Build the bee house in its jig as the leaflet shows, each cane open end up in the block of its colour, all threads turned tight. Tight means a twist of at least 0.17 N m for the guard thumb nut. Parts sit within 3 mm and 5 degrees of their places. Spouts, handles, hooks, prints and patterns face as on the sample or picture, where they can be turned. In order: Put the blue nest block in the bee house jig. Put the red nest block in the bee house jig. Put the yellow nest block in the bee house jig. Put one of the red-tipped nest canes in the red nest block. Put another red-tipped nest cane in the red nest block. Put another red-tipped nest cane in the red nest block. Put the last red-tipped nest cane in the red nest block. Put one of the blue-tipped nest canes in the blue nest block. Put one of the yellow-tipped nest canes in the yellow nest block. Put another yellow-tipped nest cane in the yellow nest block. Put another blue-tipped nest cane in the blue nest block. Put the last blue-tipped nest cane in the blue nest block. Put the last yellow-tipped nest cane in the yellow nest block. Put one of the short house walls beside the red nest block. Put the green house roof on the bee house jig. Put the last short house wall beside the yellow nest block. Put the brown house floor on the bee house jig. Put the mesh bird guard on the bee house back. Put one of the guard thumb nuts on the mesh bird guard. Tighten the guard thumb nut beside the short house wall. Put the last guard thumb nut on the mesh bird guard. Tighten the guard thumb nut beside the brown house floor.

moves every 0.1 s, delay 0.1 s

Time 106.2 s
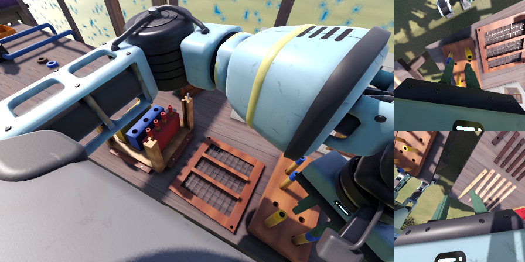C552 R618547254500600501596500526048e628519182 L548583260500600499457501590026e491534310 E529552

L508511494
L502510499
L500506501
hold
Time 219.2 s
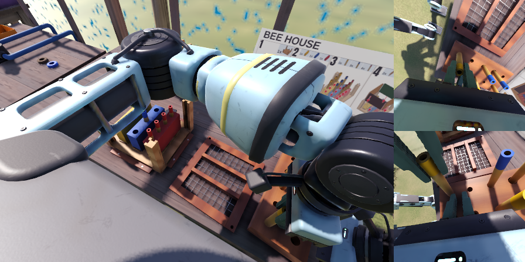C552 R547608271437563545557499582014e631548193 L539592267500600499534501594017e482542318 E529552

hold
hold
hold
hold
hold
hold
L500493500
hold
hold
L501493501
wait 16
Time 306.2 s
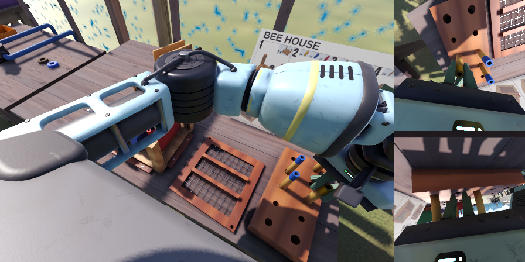C552 R574608291425564517478501402014e628544211 L566597279500600499457501590017e495546307 E529552

L500493501
hold
hold
L501494501
hold
hold
L500493501
hold
hold
L501494501
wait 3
L500493501
hold
hold
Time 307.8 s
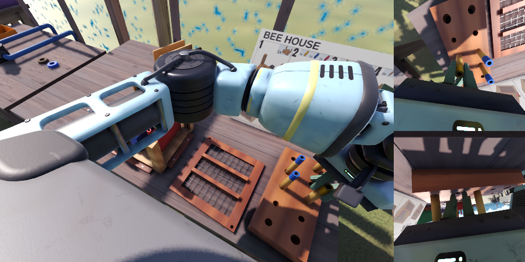C552 R574608291425564517478501402014e628544211 L566597279500600499457501590017e495546307 E529552

hold
hold
L501494501
hold
hold
hold
L500493501
hold
hold
hold
L501494501
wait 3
L500493501
hold
hold
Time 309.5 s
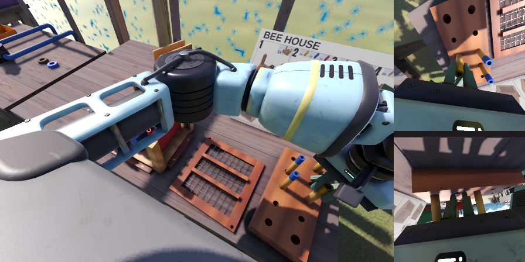C552 R574608291425564517478501402014e628544211 L566596279500600499457501590017e495546307 E529552

L501494501
hold
hold
hold
L500493501
hold
hold
hold
L501494501
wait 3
L500493501
hold
hold
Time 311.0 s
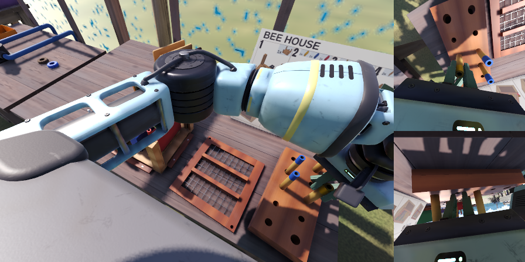C552 R574608291425564517478501402014e628544211 L566596279500600499457500590017e495546307 E529552

L501494501
hold
hold
L500493501
hold
hold
L501494501
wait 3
L500493501
hold
hold
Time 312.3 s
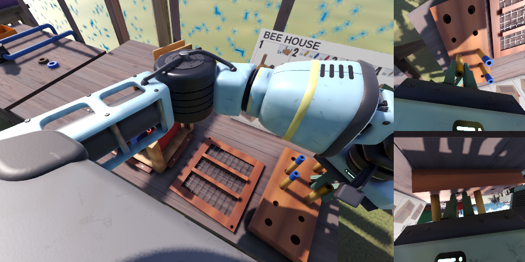C552 R574608291425564517478501402014e628544211 L566596279500600499457500590017e495546307 E529552

hold
hold
L501494501
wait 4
L500493501
hold
hold
L501494501
hold
hold
hold
L500493501
hold
hold
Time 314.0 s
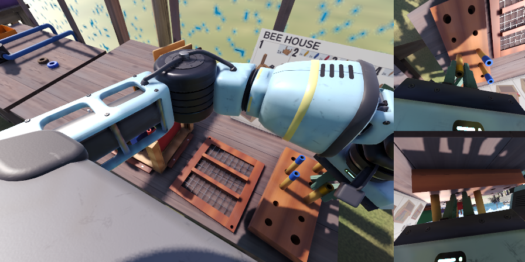C552 R574608291425564517478501402014e628544211 L566596279500600499457500590017e495546307 E529552

L501494501
hold
hold
hold
L500493501
hold
hold
hold
L501494501
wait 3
L500493501
hold
hold
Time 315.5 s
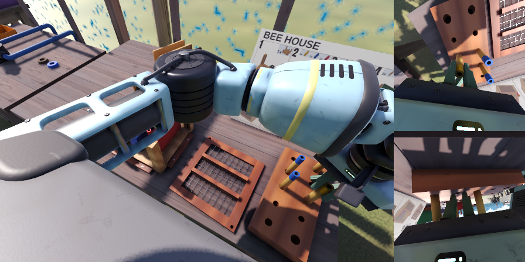C552 R574608291425564517478501402014e628544211 L566596279500600499457500590017e495546307 E529552

L501494501
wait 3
L500493501
hold
hold
L501494501
hold
hold
L500493501
hold
hold
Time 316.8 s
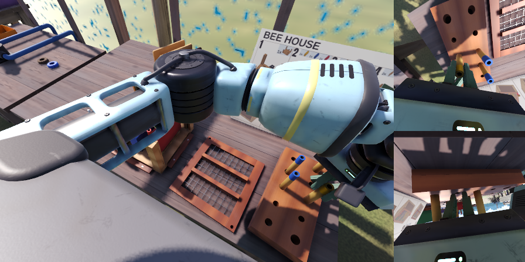C552 R574608291425564517478501402014e628544211 L566596279500600499457500590017e495546307 E529552

hold
L501494501
hold
hold
hold
L500493501
hold
hold
L501494501
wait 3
L500493501
hold
hold
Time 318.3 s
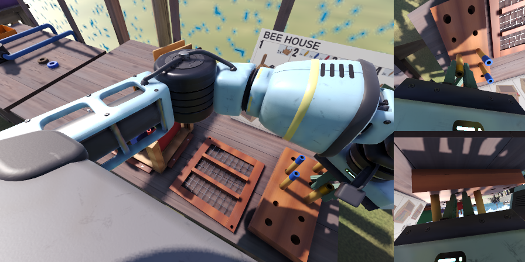C552 R574608291425564517478501402014e628544211 L566596279500600499457500590017e495546307 E529552

hold
L501494501
hold
hold
hold
L500493501
hold
hold
hold
L501494501
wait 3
L500493501
hold
hold
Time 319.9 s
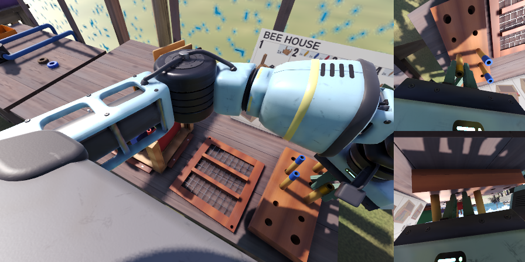C552 R574608291425564517478501402014e628544211 L566596279500600499457500590017e495545307 E529552

L501494501
hold
hold
L500493501
hold
hold
L501494501
hold
hold
L500493501
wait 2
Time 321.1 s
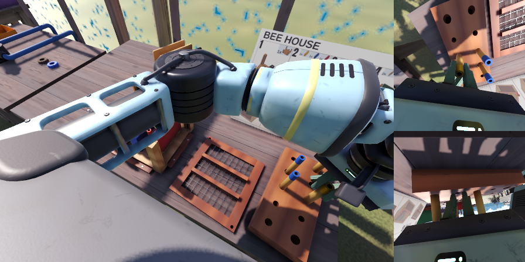C552 R574608291425564517478501402014e628544211 L566596279500600499457500590017e495546307 E529552

L501494501
hold
hold
hold
L500493501
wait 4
L501494501
hold
hold
L500493501
hold
hold
